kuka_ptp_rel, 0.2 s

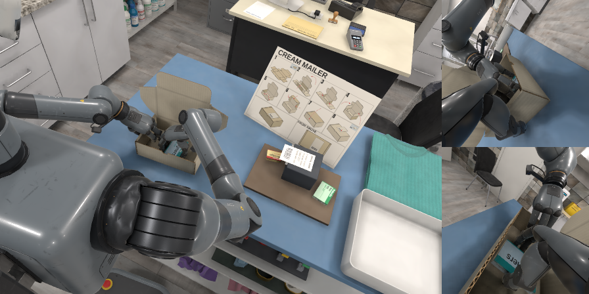R joints 28 29 -41 89 69 -67 -52, 519 -46 879, -1 1 -100, 2 100 1, 56, tips 17 11 123, 27 85 125, 6 82 125, -16 83 121. L joints 34 51 -63 106 61 -33 -39, 530 64 902, 36 -5 -93, -3 100 -6, 35, tips 17 -21 124, 26 -72 125, 6 -72 125, -13 -40 67. Torso joints 787. Base. Camera -105 -315 1767, 62 10 -78, 31 -94 12

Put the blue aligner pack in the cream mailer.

R: GRIP(72.8)
R: SET_thumb({thumb_x 0.1, thumb_y -10.2, thumb_z -0.1})
R: SET_index({index_x 1.2, index_y 6.7, index_z 0.0})
R: SET_middle({middle_x 0.0, middle_y 8.2, middle_z 0.1})
R: SET_ring({ring_x -1.1, ring_y 6.3, ring_z 0.0})
L: GRIP(36.9)
L: SET_ring({ring_x 0.1, ring_y 0.3, ring_z -1.3})
